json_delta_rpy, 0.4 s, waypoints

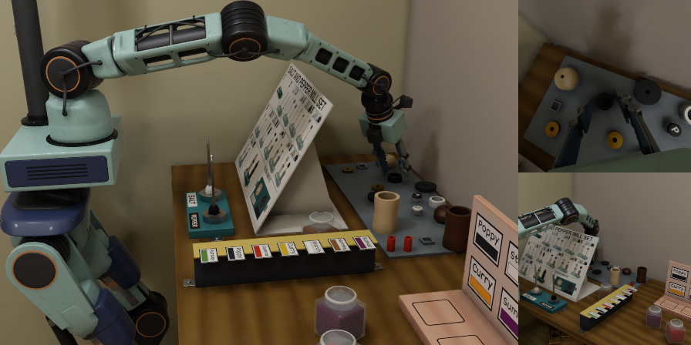R 778 101 40, 35 26 -90, 61 -79 1, 51. Base. Camera 235 -1287 599, 13 92 -36, 99 -14 -1

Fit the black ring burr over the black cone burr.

{"arm": {"position": {"x": -0.1, "y": -0.1, "z": -5.3}, "rotation": {"roll": 0.0, "pitch": -0.1, "yaw": 0.0}, "grip": 0.21}}
